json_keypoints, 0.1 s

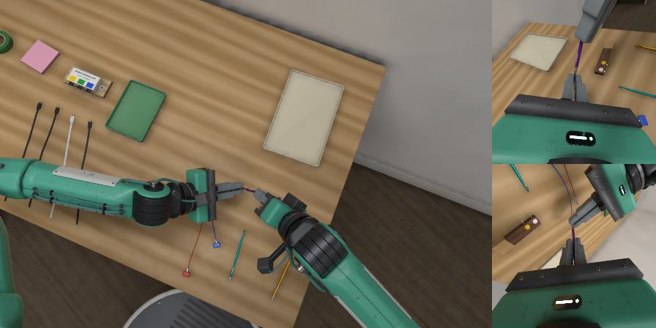R 554 77 128, 24 69 -69, -15 73 67, 5. L 549 138 72, 66 -53 -54, -75 -51 -42, 4. Camera 414 23 927, 22 15 -96, 54 -84 0
{"right": {"points": [525.3, -5.0, 210.0, 555.8, 68.3, 119.2, 552.1, 86.3, 135.9]}, "left": {"points": [470.1, 201.3, 136.8, 539.8, 131.8, 67.1, 557.6, 143.9, 76.9]}}

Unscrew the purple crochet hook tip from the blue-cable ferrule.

{"right": {"points": [532.4, -18.6, 198.5, 560.3, 69.1, 120.8, 548.7, 80.6, 132.3]}, "left": {"points": [469.7, 201.1, 136.6, 541.2, 132.8, 67.8, 556.3, 143.0, 76.3]}}
